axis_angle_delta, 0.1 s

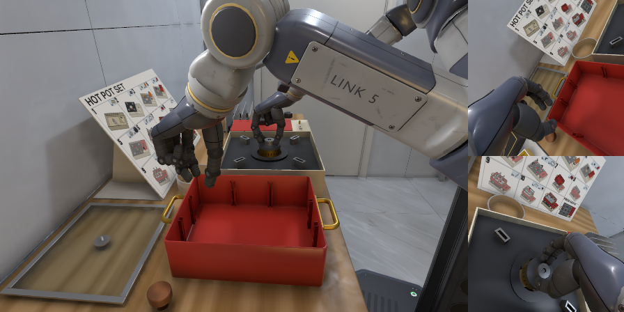R 405 72 108, 0 0 -100, 99 -17 0, 29, tips 15 24 124, 24 68 125, 6 69 125, -10 42 56, -22 41 51. L 383 432 192, 0 0 -100, -97 26 0, 24, tips 15 -27 124, 24 -66 125, 7 -66 125, -10 -40 66, -21 -39 60. Base. Camera 161 735 399, 42 -80 -43, -89 -45 -5

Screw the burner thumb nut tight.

right position: -0.1 -0.2 -0.2; rotation: 0.00 0.00 1.00 25.5; gripper: 3.0; thumb: -0.2 -0.1 -0.1; index: 0.0 -0.1 0.0; middle: 0.0 -0.1 0.0; ring: 0.0 0.1 0.0; little: 0.0 0.0 0.0
left position: 0.0 -0.1 0.0; rotation: 1.00 0.05 -0.04 0.1; gripper: 2.4; thumb: 0.0 0.0 0.0; index: 0.0 0.1 0.0; middle: 0.0 0.0 0.0; ring: 0.0 0.0 0.0; little: 0.0 0.0 0.0
base: 0.0 0.0 0.0
